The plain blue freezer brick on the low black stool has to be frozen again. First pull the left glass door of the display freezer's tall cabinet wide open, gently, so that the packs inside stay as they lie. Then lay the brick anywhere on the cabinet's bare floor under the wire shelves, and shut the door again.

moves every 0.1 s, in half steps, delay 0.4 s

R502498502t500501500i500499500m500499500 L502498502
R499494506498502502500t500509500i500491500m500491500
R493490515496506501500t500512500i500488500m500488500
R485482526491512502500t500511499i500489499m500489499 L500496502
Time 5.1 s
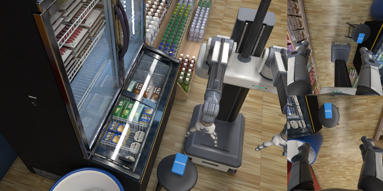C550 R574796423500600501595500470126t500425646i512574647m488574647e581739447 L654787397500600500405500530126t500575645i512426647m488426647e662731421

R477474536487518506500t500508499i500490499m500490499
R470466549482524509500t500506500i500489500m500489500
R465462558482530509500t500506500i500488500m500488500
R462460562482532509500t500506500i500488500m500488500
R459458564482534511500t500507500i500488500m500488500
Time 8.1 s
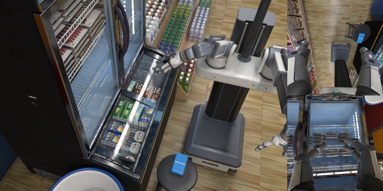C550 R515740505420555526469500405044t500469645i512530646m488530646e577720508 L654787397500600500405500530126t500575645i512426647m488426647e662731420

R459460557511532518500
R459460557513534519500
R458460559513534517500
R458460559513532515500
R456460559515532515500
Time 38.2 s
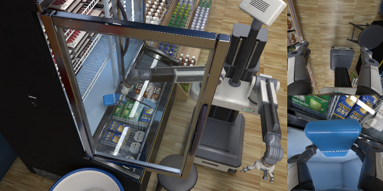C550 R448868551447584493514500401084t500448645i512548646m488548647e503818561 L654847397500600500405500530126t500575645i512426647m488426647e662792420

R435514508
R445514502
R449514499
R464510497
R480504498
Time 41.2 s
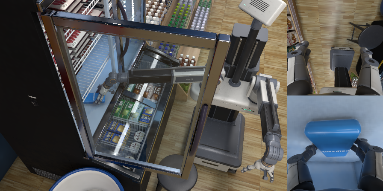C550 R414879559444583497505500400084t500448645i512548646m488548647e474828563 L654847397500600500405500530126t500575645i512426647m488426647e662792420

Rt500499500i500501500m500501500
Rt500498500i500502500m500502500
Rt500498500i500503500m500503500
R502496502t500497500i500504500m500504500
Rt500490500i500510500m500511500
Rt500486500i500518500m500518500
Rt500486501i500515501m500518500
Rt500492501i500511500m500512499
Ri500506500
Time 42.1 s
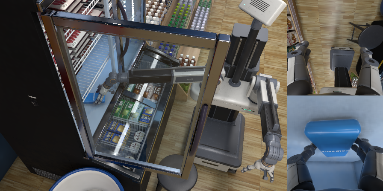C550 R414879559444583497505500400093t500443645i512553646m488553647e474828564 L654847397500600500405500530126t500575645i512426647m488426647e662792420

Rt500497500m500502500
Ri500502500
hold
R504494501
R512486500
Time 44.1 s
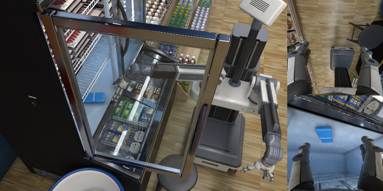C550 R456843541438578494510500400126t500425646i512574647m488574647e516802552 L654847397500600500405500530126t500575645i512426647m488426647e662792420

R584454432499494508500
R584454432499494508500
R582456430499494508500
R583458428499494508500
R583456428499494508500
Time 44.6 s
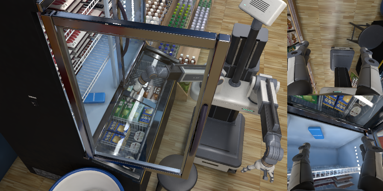C550 R476832525433574491514500401126t500425646i512574647m488574647e539796541 L654847397500600500405500530126t500575645i512426647m488426647e662792420

R582456430498494510500
R582458430496494509500
R583460428496494509500
R583458428496494509500
R583458428498492512500
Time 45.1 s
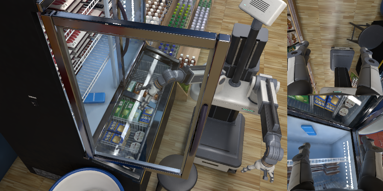C550 R498821507428568486519501402126t500425646i512574647m488574647e560790529 L654847397500600500405500530126t500575645i512426647m488426647e662792420

R582458430498492512500
R582460430496492511500
R583458428496494511500
R583458428495494513500
R581460428495492513500
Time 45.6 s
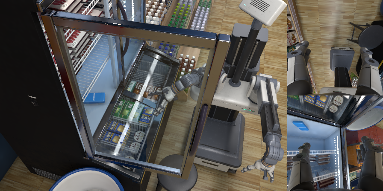C550 R519811488423560481525501403126t500425646i512574647m488574647e579786518 L654847397500600500405500530126t500575645i512426647m488426647e662792420

R580460430495492513500
R581460428495492513500
R581458428495492515500
R577458425495492515500
R576458423493494515500
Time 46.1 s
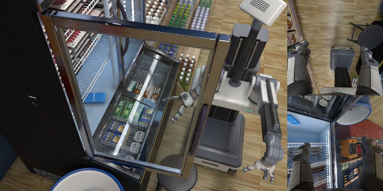C550 R543799467417549473531500405126t500425646i512574647m488574647e597783506 L654847397500600500405500530126t500575645i512426647m488426647e662792420

R574458422493494515500
R572458422493492515500
R568458419493492515500
R567456415493494515500
R561456412493494515500
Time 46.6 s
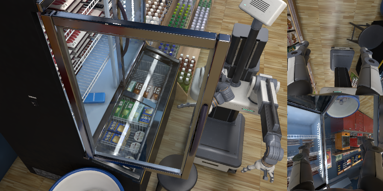C550 R561790449413538467536500407126t500425646i512574647m488574647e615779491 L654847397500600500405500530126t500575645i512426647m488426647e662792420

R558454411493492517500
R552454410493492517500
R546452407493492517500
R537450403491490517500
R526450403490490519500
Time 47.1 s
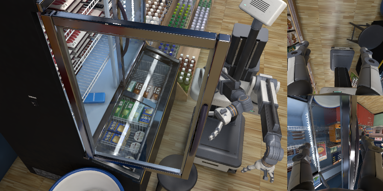C550 R579777424411522460542500409126t500425646i512574647m488574647e629775473 L654847397500600500405500530126t500575645i512426647m488426647e662792420

R514448405490488519500
R501448407490484519500
R489454420491484517500
R483462438491486513500
R485472459494490509500
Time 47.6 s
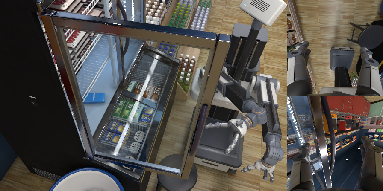C550 R587766401412507452548500412126t500425646i512574647m488574647e636772453 L654847396500600500405500530126t500575645i512426647m488426647e662792420

R490480478497492506500
R495488493497496504500
R498494500
hold
hold
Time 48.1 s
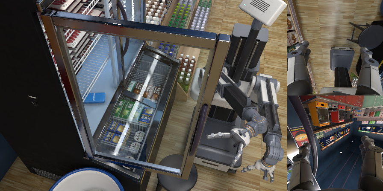C550 R584757385418495443557500418126t500425646i512574647m488574647e632770443 L654847397500600500405500530126t500575645i512426647m488426647e662792420

hold
hold
R499498504
R497498506
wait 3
R487496504500502500500
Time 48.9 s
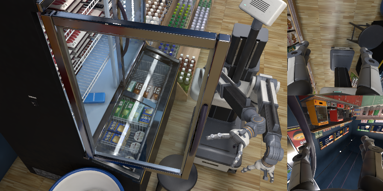C550 R584757384418494443557500418126t500425646i512574647m488574647e631770443 L654847396500600500405500530126t500575645i512426647m488426647e662792420

R471496505500506500500
R456498506500508500500
R450498505500510500500
R446496506500512500500
R451496511500512500500
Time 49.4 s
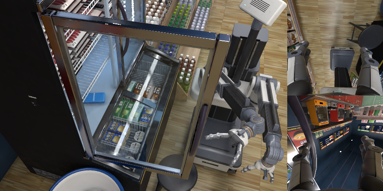C550 R580757385416494445555500416126t500425646i512574647m488574647e629770442 L654847396500600500405500530126t500575645i512426647m488426647e662792420

R463498532500514500500
R480498553500518500500
R491496570498522500500t500498498
R501496571498524500500t500497498
R503496570500524500500
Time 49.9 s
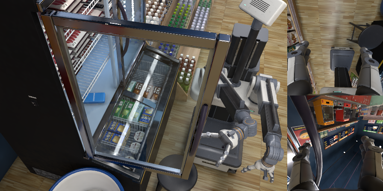C550 R568757389411495455545501411126t500427647i512574647m488574647e621770440 L654848396500600500405500530126t500575645i512426647m488426647e662792420

R501498567500524500500
R498498567500522500500
R497498560500520500500
R497496546500516500500
R499498528500510500500t500500501
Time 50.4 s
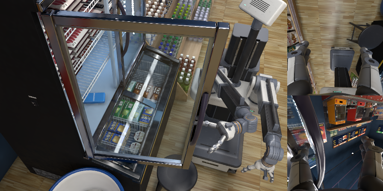C550 R567757405404494472528500404126t500425645i512574647m488574647e624770446 L654847397500600500405500530126t500575645i512426647m488426647e662792421

R499498514
R499498506500502500500t500501500
R500496502t500501500
hold
hold
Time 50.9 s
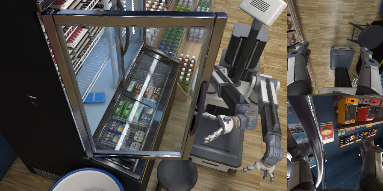C550 R566757415402494483517500401126t500424646i512574647m488574647e625771449 L654847396500600500405500530126t500575645i512426647m488426647e662792420

hold
R498498510500506500500i500492500m500491500
R497496518500512500500i500488500m500488500
R495496526500514500500i500489499m500489499
R494496529500516500500i500490499m500490499
R491498535500516500500i500489500m500489500
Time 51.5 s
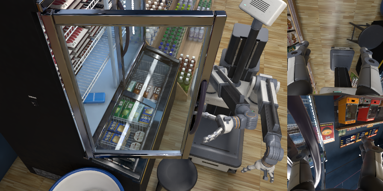C550 R566757416401494486514500401126t500425646i512569647m488569647e625771449 L654847397500600500405500530126t500575645i512426647m488426647e662792420

R493498539498516500500i500488500m500488500
R493496548498516500500i500488500m500488500
R495496550500516500500i500488500m500488500
R496498554500518500500i500488500m500488500
R497498558500518500500i500488500m500488500
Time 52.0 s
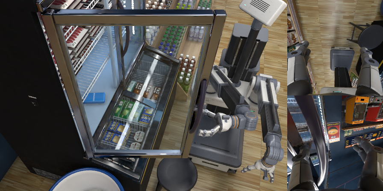C550 R564757424400494499501500400106t500427647i512551647m488551647e624770448 L654847397500600500405500530126t500575645i512426647m488426647e662792420

R496496564500516500500i500488500m500488500
R495496570500516500500i500488500m500488500
R494496576500518500500i500488500m500488500
R495498580498518500500i500488500m500488500
R494498584498516500500t500507502i500496499m500496499
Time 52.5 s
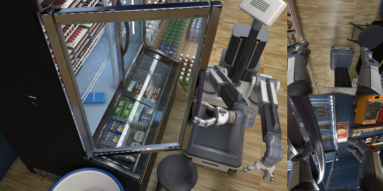C550 R563757437401494512488500401091t500427647i512535647m488535647e622771453 L654847397500600500405500530126t500575645i512426647m488426647e662792420

R493498588500516500500t500521504i500491497m500491497
R490498594500516500500t500533503i500484494m500484494
R488496597500518500500t500536498i500478492m500478492
R485498603500518500500t500498496i500503503m500503503
R484498605500516500500t500494496m500511505
